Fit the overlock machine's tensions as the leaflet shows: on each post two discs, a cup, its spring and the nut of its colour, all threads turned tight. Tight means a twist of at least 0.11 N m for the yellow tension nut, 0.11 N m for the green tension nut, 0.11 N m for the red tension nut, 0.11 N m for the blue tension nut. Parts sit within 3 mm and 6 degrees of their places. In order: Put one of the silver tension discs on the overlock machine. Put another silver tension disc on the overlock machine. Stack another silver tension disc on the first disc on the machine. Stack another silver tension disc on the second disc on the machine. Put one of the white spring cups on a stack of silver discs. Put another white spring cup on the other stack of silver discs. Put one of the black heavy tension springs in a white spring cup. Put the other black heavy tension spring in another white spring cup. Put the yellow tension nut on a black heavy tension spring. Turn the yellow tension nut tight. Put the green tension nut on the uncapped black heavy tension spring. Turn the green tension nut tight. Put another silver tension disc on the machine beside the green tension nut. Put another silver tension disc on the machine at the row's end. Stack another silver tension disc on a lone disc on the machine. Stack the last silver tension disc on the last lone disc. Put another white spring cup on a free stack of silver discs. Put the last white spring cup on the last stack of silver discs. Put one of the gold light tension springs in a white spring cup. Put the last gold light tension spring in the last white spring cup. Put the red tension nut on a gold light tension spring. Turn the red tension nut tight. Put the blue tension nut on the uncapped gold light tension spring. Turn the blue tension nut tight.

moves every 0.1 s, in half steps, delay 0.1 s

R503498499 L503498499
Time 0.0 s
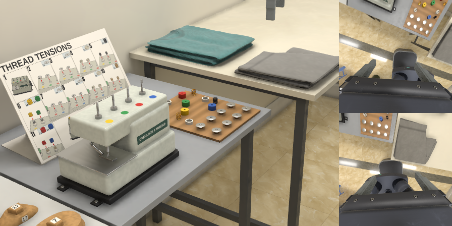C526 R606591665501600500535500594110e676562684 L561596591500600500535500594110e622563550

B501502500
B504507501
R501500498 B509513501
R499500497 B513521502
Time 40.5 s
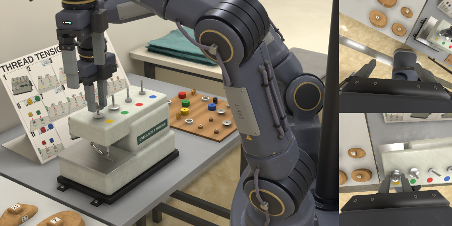C526 R450647568500600500560500580029e525575586 L458596496500600500528500596110e522563460

R502510501
R502510501
R502510501
R503510499500500500511
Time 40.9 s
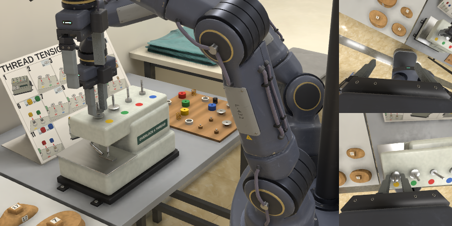C526 R450650568500600500560500580029e525576586 L458596496500600500528500596110e522563460

hold
hold
hold
hold
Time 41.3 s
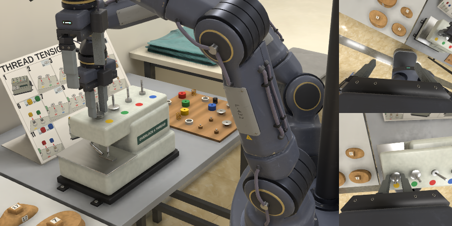C526 R450650568500600500560500580040e525576586 L458596496500600500528500596110e522563460

hold
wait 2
R504486501
R504470501
R505444504
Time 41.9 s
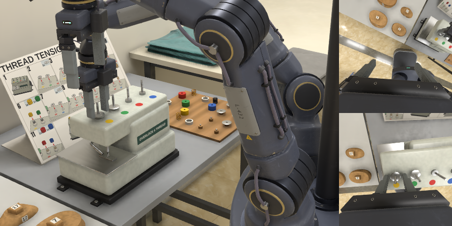C526 R450648568500600500560500580040e525575586 L458596496500600500528500596110e522563460

R514428509
R541442532
R572470559
R587492575
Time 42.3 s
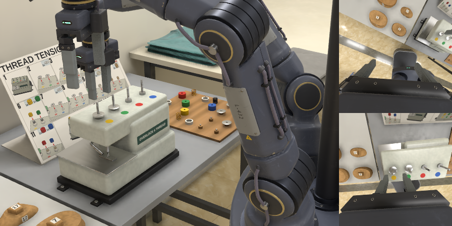C526 R458637574500600500560500580040e535570590 L458596496500600500528500596110e522563460

R591496576
R589498576
R589500576
R590506574
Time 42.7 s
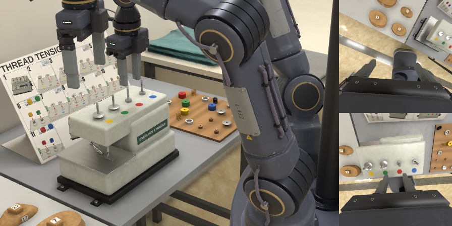C526 R477636590500600500560500580040e554564598 L458596496500600500528500596110e522563460

R590512574
R590520574
R590526574
R585536570
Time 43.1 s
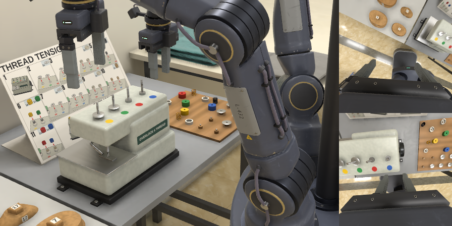C526 R495640606500600500559500580040e571563601 L458596497500600500528500596110e522563460

R583544569
R580554566
R577560563
R574568559
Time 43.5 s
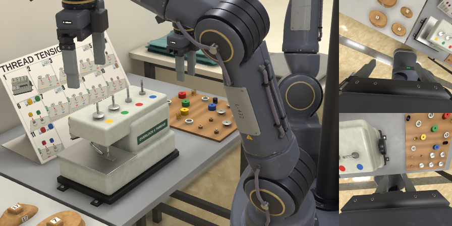C526 R512652620500600500560500580040e582563601 L458596497500600500528500596110e522563460

R569572555
R567576555
R567576555
R567578555
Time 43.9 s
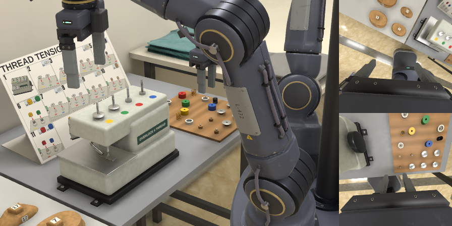C526 R524666630500600499560500580040e582563601 L458596497500600500528500596110e521563460

R565580554
R552578543
R538572531
R522556515
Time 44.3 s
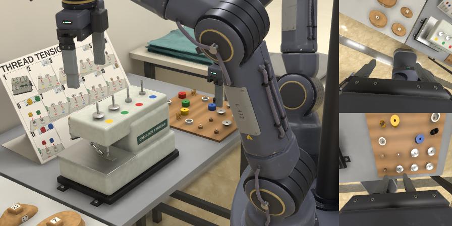C526 R537684641500600499559500580040e572565606 L458596497500600500528500596110e522563460

R507532505
R503516499
R501506498
hold
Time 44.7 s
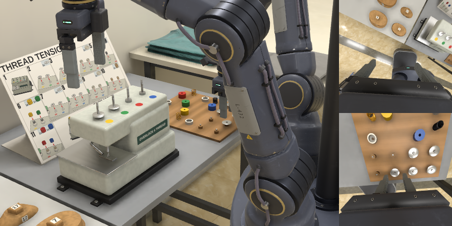C526 R538689641500600500560500580040e569566609 L458596497500600500528500596110e522563460

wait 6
R501500498
hold
hold
R501498498
hold
R501500498
R501504498
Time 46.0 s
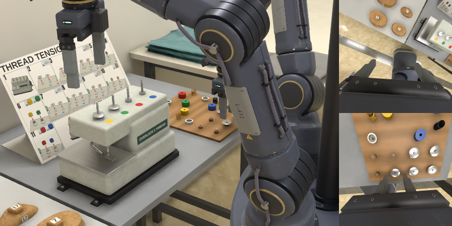C526 R537690641500600500560500580040e568566609 L458596497500600500528500596110e522563460

R500510500
R500520500
R500528500
R501526498
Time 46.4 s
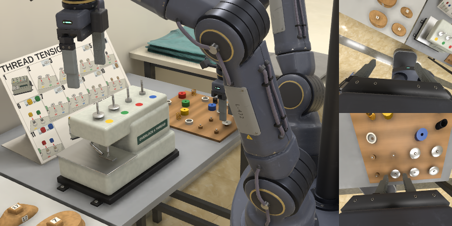C526 R537693641500600500560500580040e565568611 L458596497500600500528500596110e522563460

R501516498
hold
hold
hold
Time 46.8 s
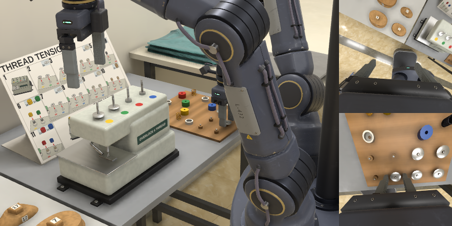C526 R537696641500600500560500580040e563569613 L458596497500600500528500596110e522563460

R501500498500500500481
hold
hold
R502498501
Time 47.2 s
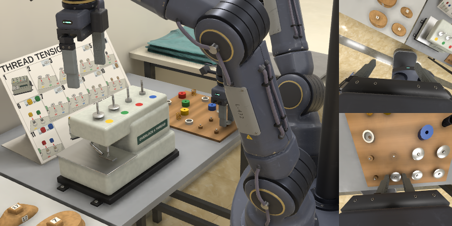C526 R537696641500600500560500580029e563569613 L458596497500600500528500596110e522563460

hold
hold
R501498498
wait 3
R503488499
R501472498
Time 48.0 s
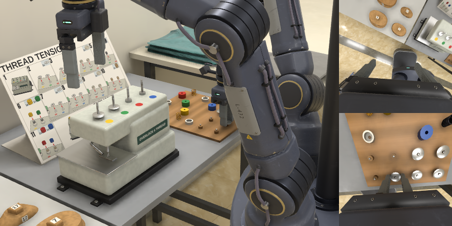C526 R537695641500600500560500580029e564569612 L458596497500600500528500596110e522563460

R496448492
R488428485
R473418464
R458420446
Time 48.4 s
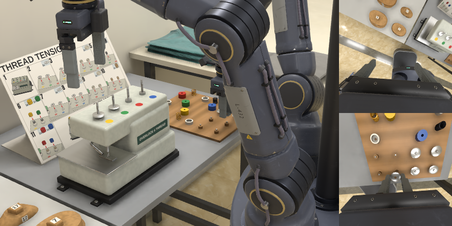C526 R534682637500600500560500580029e574564605 L458595497500600500528500596110e522563460

R449424436
R447426436
R447426436
R446426433
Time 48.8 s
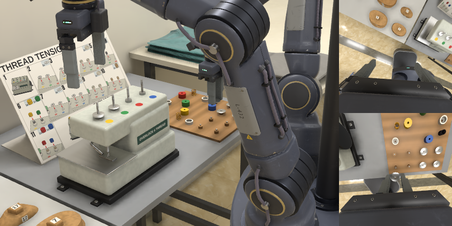C526 R524668626500600500560499580029e583563601 L458596497500600500528500596110e521563460

R446426433
R445428435
R441432435
R435436433
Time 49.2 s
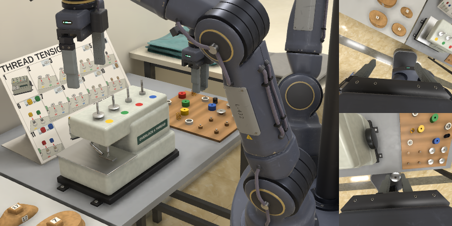C526 R511651611500600500560499580029e583563601 L458596497500600500528500596110e521563460

R430444436
R423452437
R418460440
R413466440
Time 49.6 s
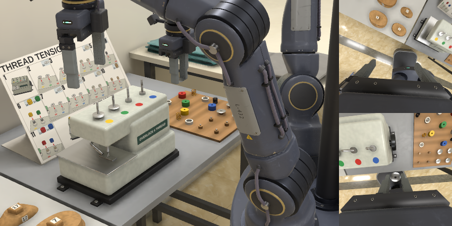C526 R497642599501600500560499580029e570563601 L458596497500600500528500596110e522563460

R408474443
R405480446
R405490450
R403494451
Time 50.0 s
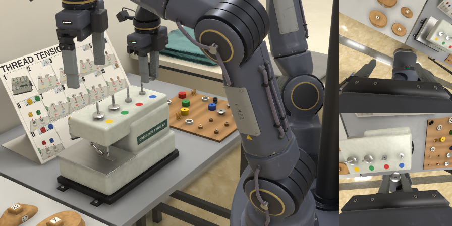C526 R477636588501600500560499580029e551565597 L458596497500600500528500596110e522563460

R415502460
R431508468
R460514481
R483516494
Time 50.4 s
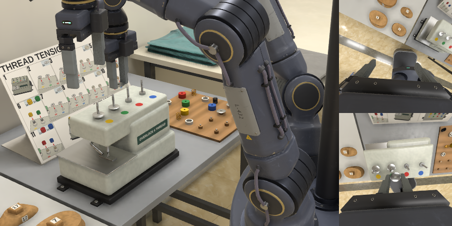C526 R460638579501600500560499580029e536570592 L458596496500600500528500596110e522563460

R496512499
R500508500
hold
hold
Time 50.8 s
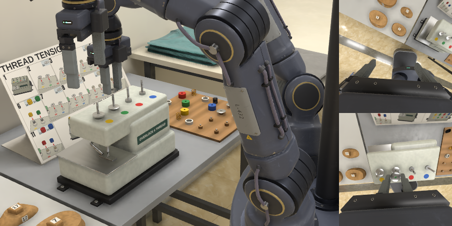C526 R459640579500600500560500580029e535570592 L458596496500600500528500596110e522563460

hold
R502498501
hold
R504498501
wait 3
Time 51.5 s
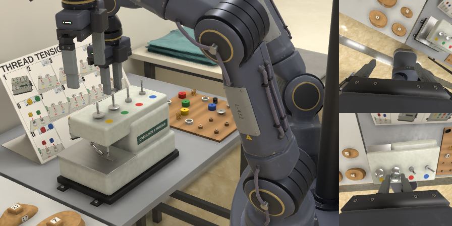C526 R459640579500600500560500580029e535570592 L458596496500600500528500596110e522563460

hold
R502502501
R502504501
R502506501
R502508501
R502510501
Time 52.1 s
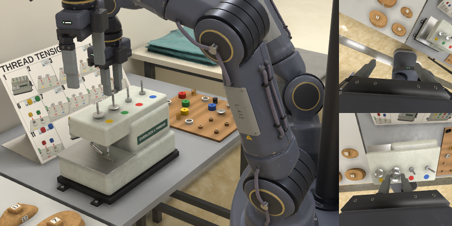C526 R459642579500600500560500580029e535570592 L458596496500600500528500596110e522563460

R503510499
R503510499
R502510501
R502510501
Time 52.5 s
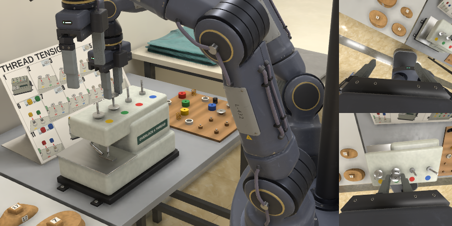C526 R459644579500600500560500580029e535571592 L458596496500600500528500596110e522563460

R502510501
R503510499
R502510501
R502510501
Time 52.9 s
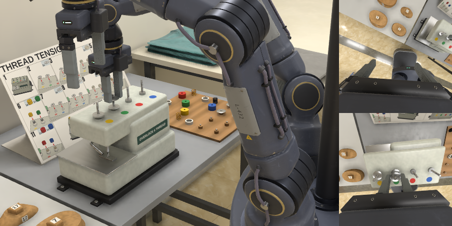C526 R459646579500600500560500580029e534571592 L458596496500600500528500596110e522563460

R502510501
R503510499
R503510499
R502510501
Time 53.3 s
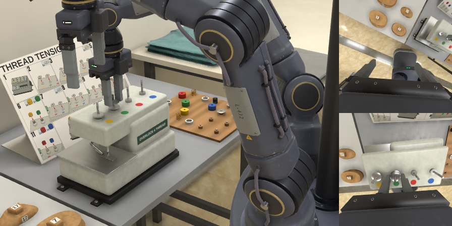C526 R459649579500600500560500580029e534571593 L458596496500600500528500596110e522563460

R502508501500500500511
R502506501
hold
hold
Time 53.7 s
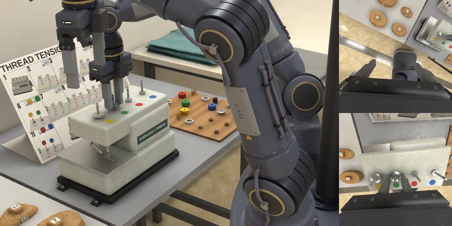C526 R459650579500600500560500580029e533571593 L458596496500600500528500596110e522563460

hold
hold
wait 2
R503486499
R503470499
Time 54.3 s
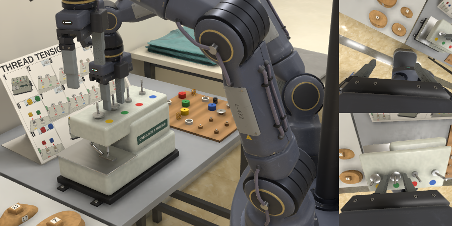C526 R459649579501600500560499580040e534571593 L458596496500600500528500596110e522563460

R504442501
R509424510499500502495
R530430539
R553452571500500500500
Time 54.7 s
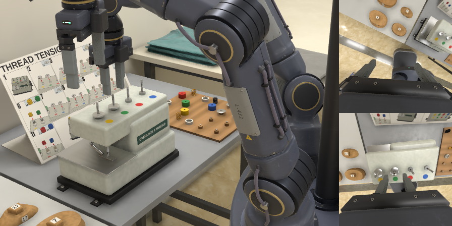C526 R463636585500600500560500580037e539569594 L458596496500600500528500596110e522563460

R567474591
R570490592
R568506591
R568520591
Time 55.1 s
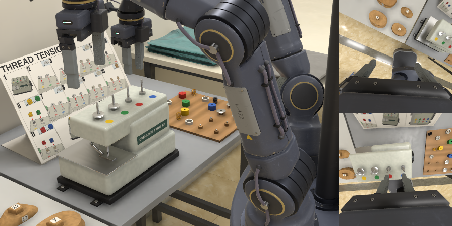C526 R477635604500600500559500580035e553565600 L458596496500600500528500596110e522563460

R567536589
R563548583
R557560577
R555570571
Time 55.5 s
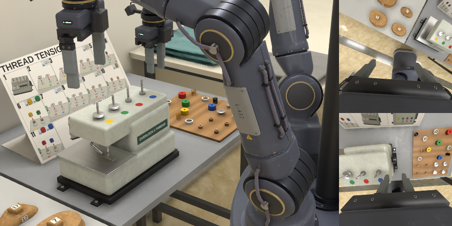C526 R488644619500600500559500580035e562565604 L458596497500600500528500596110e522563460

R552580568
R548586565
R546586560
R546586560
